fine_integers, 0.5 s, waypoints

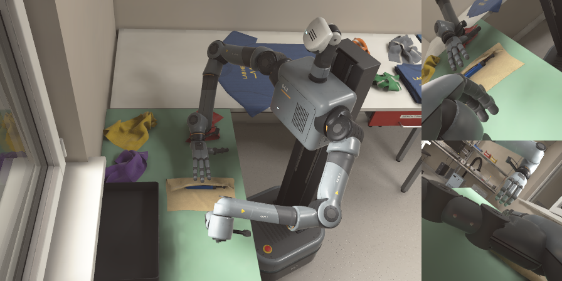R 446 -96 779, 17 40 -90, 37 83 43, 96, tips 124 2 32, 33 144 95, 6 153 102, -22 144 97. L 557 212 846, 0 0 -100, 41 91 0, 41, tips 17 -18 123, 26 -75 125, 6 -75 124, -15 -75 121. Base. Camera 1052 847 2133, -39 -58 -72, -87 48 8
44579,-9645,77896,6164,29199,6627,9600,12412,198,3232,3347,14394,9543,560,15258,10167,-2189,14437,9673,55669,21163,84566,6575,30684,27,4063,1690,-1812,12341,2611,-7527,12491,560,-7524,12440,-1513,-7546,12140,0,0,0

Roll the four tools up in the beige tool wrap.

45064,-8531,75920,6171,29198,6602,9600,12392,62,3144,3347,14495,9443,560,15196,10236,-2212,14496,9615,55687,21180,84545,6437,30628,40,4202,1682,-1828,12317,2593,-7548,12493,560,-7530,12436,-1469,-7568,12142,0,-1,1
